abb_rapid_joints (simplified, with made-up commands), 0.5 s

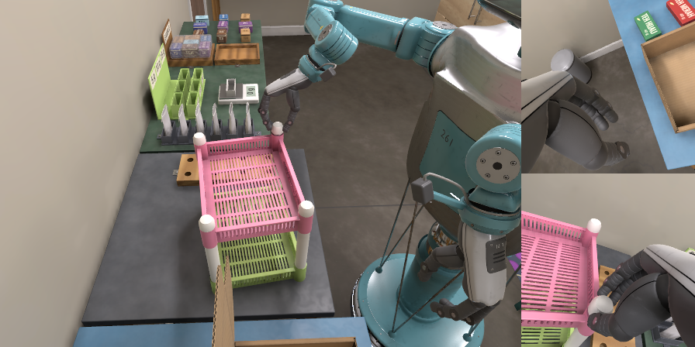R joints 105 51 -83 127 60 -95 111, 505 -197 246, 16 24 -96, 83 -56 0, 22, tips 16 28 124, 21 65 125, 4 64 125. L joints 143 55 -119 123 101 -97 156, 430 280 257, 16 -34 -93, 4 -94 35, 28, tips 15 -26 124, 22 -68 125, 4 -69 125. Torso joints 265. Base. Camera 744 468 742, -21 -71 -68, -96 29 -1
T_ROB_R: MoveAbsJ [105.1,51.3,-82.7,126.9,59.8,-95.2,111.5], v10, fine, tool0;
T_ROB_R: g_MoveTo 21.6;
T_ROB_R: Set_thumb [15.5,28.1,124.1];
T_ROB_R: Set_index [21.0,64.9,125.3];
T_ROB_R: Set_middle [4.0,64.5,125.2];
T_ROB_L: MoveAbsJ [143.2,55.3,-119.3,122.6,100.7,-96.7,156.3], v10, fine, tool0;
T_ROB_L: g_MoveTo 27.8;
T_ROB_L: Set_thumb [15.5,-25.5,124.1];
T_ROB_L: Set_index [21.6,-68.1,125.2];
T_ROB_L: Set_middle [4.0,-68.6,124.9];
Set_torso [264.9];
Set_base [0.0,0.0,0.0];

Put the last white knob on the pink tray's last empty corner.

T_ROB_R: MoveAbsJ [104.5,51.4,-83.0,127.1,59.0,-94.9,111.7], v10, fine, tool0;
T_ROB_R: g_MoveTo 28.3;
T_ROB_R: Set_thumb [15.4,25.0,124.3];
T_ROB_R: Set_index [21.4,67.7,125.2];
T_ROB_R: Set_middle [3.8,68.7,125.3];
T_ROB_L: Set_thumb [15.6,-26.0,123.9];
T_ROB_L: Set_index [21.6,-68.9,125.0];
T_ROB_L: Set_middle [4.1,-68.6,124.9];
Set_base [0.1,-0.1,0.0];
